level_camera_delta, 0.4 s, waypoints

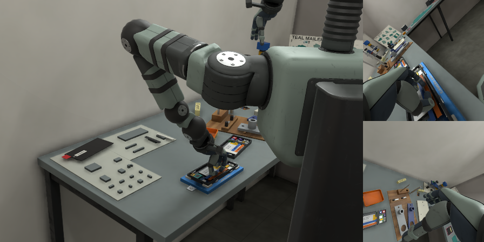R 266 216 1264, 0 100 0, -9 0 100, 81, tips 13 -10 103, 18 89 104, 3 90 105, -11 90 102. L 146 597 1027, 11 99 -11, -62 -2 -78, 8, tips 14 -24 91, 15 -52 92, 5 -37 56, -9 -35 50. Base. Camera 618, 2 38 92, 100 -5 0

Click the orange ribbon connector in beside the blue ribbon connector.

R500500500 L500506500500500500492t500495498i501505498m500500498r500500498 B500500500
